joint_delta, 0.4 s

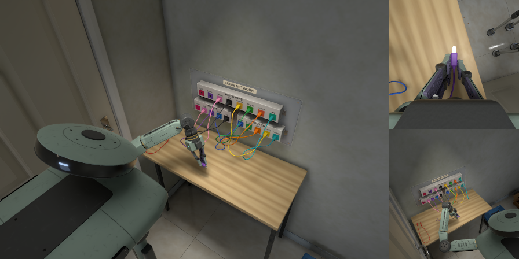R joints -68 82 74 107 -107 -97 67, 665 44 103, -8 -37 -92, -95 32 -5, 12. Torso joints 588. Base. Camera -69 -520 1123, 59 48 -65, 59 -81 -6

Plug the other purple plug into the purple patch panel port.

R414531406430365472376488 B500500500
